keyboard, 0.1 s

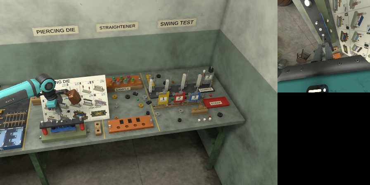R -426 1093 1036, 17 99 1, -3 0 100, 11. Base. Camera 1300, 2 67 75, 100 -3 0

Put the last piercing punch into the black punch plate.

> d2 f3 w1 x11
